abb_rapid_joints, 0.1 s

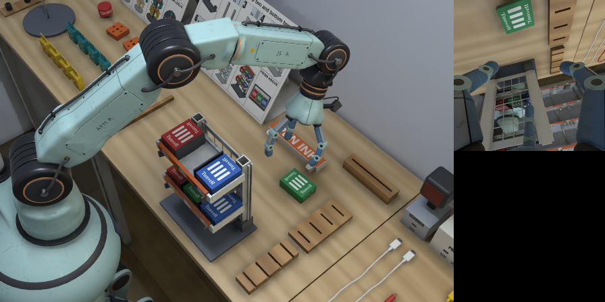R joints 21 42 64 -11 90 113, 478 -246 1051, -41 -8 -91, -61 -72 34, 105, tips 0 -61 146, 52 30 147, -52 31 147. Torso joints 298. Base. Camera -137 -778 2062, 38 48 -79, 77 -63 -1
MoveAbsJ [21.3,41.8,63.5,-10.7,89.7,113.2], vmax, fine, tool0;
g_MoveTo 104.6;
Set_thumb [0.0,-60.5,146.3];
Set_index [51.9,30.2,146.8];
Set_middle [-52.0,30.6,146.9];
Set_torso [297.6];
Set_base [0.0,0.0,0.0];

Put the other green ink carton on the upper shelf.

MoveAbsJ [21.5,52.4,50.8,-8.6,94.1,105.2], vmax, fine, tool0;
Set_thumb [0.0,-60.3,146.3];
Set_index [52.1,30.4,146.8];
Set_middle [-52.0,30.5,147.0];
Set_base [0.1,0.0,0.0];
